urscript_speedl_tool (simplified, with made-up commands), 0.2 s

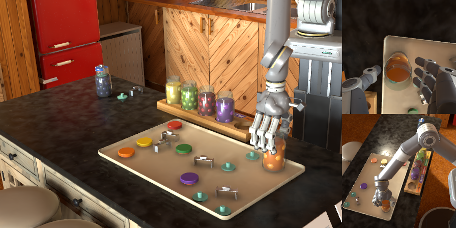R 299 712 1469, 0 100 0, -69 1 -72, 88, tips 0 -60 176, 30 49 178, 0 52 178, -30 51 178. Base. Camera 816, -2 38 92, 100 5 0

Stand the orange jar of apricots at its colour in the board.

speedl(in_tool([0.001, 0.001, 0.048, -0.01, 0.00, 0.00]), a=5)
rq_move(137)
set_thumb([0.000, 0.028, 0.000])
set_index([0.000, -0.034, 0.000])
set_middle([0.000, -0.038, 0.000])
set_ring([0.000, -0.038, 0.000])
set_base([0.000, 0.000, 0.00])
